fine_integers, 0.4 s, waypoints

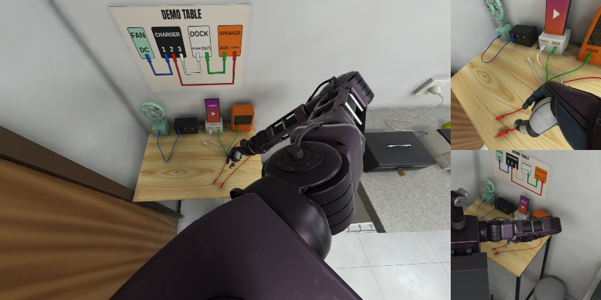R 295 -252 935, -13 79 -61, 83 -26 -50, 12, tips 12 22 104, 13 57 106, 6 37 63, -8 34 56, -18 33 50. Base. Head -42 60. Camera 99 -49 1559, 37 -33 -87, -67 -74 0
29509,-25174,93491,-19508,-11248,-3981,1241,1245,2164,10419,1259,5674,10554,554,3656,6273,-841,3370,5561,-1766,3297,5022,0,0,0,-7409,10517

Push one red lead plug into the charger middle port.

27400,-21202,91364,-17066,-17019,-4411,1278,1221,2095,10411,1241,5723,10560,550,3656,6296,-848,3313,5516,-1764,3231,4968,14,19,0,-7387,10506
